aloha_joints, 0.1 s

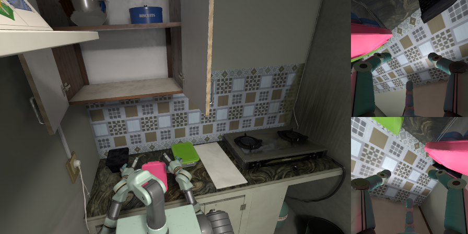R joints 28 2 -11 116 25 -73 -66, 654 -126 1060, 97 20 -15, -20 98 0, 90, tips 0 -53 147, 46 27 146, -46 27 146. L joints 31 12 -21 116 23 -71 -52, 655 119 1059, 96 -22 -15, 22 98 0, 89, tips 0 53 147, 46 -26 147, -46 -26 147. Torso joints 379. Base. Camera -348 -10 1864, 89 -15 -43, -19 -98 -4
[0.542, 0.209, -0.364, 2.021, 0.406, -1.240, -0.904, 0.63, 0.000, 0.053, 0.147, 0.046, -0.026, 0.147, -0.046, -0.026, 0.147, 0.488, 0.040, -0.186, 2.031, 0.439, -1.271, -1.145, 0.63, 0.000, -0.053, 0.147, 0.046, 0.027, 0.146, -0.046, 0.027, 0.146, 0.379, 0.000, 0.000, 0.000]

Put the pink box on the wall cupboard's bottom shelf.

[0.416, 0.349, -0.332, 2.117, 0.507, -1.129, -0.925, 0.63, 0.000, 0.053, 0.147, 0.046, -0.026, 0.147, -0.046, -0.027, 0.147, 0.357, 0.014, -0.169, 2.199, 0.367, -1.328, -1.096, 0.63, 0.000, -0.053, 0.147, 0.046, 0.027, 0.147, -0.045, 0.027, 0.146, 0.379, 0.000, 0.000, 0.000]
